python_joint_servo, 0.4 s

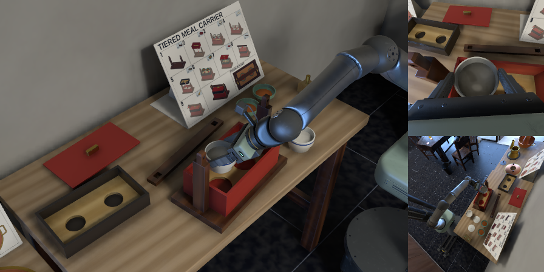R joints -53 50 41 63 102 -67 86, 372 673 955, 68 24 -70, 34 -94 0, 88. Torso joints 384. Base. Camera -254 1359 1849, 53 -52 -67, -69 -72 1
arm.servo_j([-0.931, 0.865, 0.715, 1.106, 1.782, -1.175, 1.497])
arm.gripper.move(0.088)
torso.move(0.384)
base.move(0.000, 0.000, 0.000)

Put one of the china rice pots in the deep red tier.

arm.servo_j([-0.932, 0.905, 0.680, 1.184, 1.726, -1.113, 1.608])
arm.gripper.move(0.078)
